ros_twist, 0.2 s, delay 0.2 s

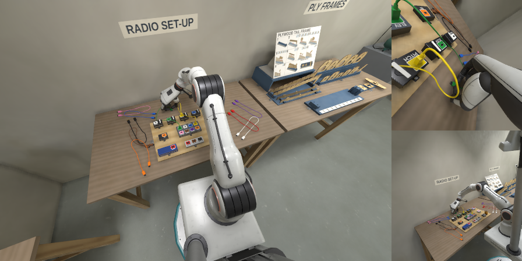R 754 147 1, 22 4 -97, -20 98 -1, 0, tips 25 52 154, 26 82 156, 9 62 96, -14 59 85, -31 58 77. Base. Camera 13 139 715, 57 -14 -81, -25 -97 0

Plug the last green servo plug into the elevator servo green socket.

twist: {linear: {x: -0.026, y: 0.022, z: -0.001}, angular: {x: -0.01, y: 0.10, z: -0.52}}
gripper: {position: 0.000}
thumb: {thumb_x: -0.001, thumb_y: 0.006, thumb_z: -0.003}
index: {index_x: 0.000, index_y: -0.007, index_z: -0.002}
middle: {middle_x: 0.000, middle_y: 0.000, middle_z: 0.000}
ring: {ring_x: 0.000, ring_y: 0.000, ring_z: 0.000}
little: {little_x: 0.000, little_y: 0.000, little_z: 0.000}
cmd_vel: {linear: {x: 0.000, y: 0.000}, angular: {z: 0.00}}
